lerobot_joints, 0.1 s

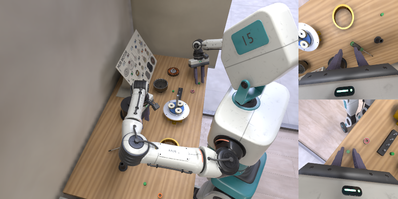R joints 87 66 -104 76 -69 89 -133, 401 -419 20, -31 26 -91, 64 77 0, 35. L joints 112 35 -107 100 107 -84 64, 460 150 161, 0 0 -100, -5 100 0, 48. Torso joints 378. Base. Camera 54 625 1052, 40 -52 -75, -82 -57 -4
{"right_j1.pos": 87.4, "right_j2.pos": 66.0, "right_j3.pos": -104.3, "right_j4.pos": 76.2, "right_j5.pos": -68.8, "right_j6.pos": 89.5, "right_j7.pos": -133.1, "right_grip.pos": 27, "left_j1.pos": 112.0, "left_j2.pos": 34.9, "left_j3.pos": -106.5, "left_j4.pos": 99.7, "left_j5.pos": 107.0, "left_j6.pos": -83.6, "left_j7.pos": 64.1, "left_grip.pos": 37, "t1.pos": 378.0, "forward.pos": 0.0, "left.pos": 0.0, "turn_left.pos": 0.0}

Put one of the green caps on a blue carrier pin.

{"right_j1.pos": 87.1, "right_j2.pos": 65.9, "right_j3.pos": -104.3, "right_j4.pos": 76.2, "right_j5.pos": -68.9, "right_j6.pos": 89.0, "right_j7.pos": -133.1, "right_grip.pos": 27, "left_j1.pos": 112.0, "left_j2.pos": 34.9, "left_j3.pos": -106.5, "left_j4.pos": 99.7, "left_j5.pos": 107.1, "left_j6.pos": -83.6, "left_j7.pos": 64.1, "left_grip.pos": 37, "t1.pos": 378.0, "forward.pos": -0.1, "left.pos": 0.0, "turn_left.pos": 0.0}
